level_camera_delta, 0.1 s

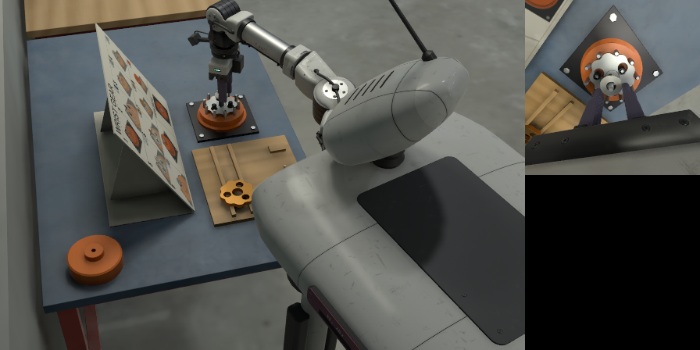R -76 1120 1503, 0 100 0, 26 0 97, 31. Base. Camera 1208, 1 68 73, 100 -2 0

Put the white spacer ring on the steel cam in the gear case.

R500506500500500500490
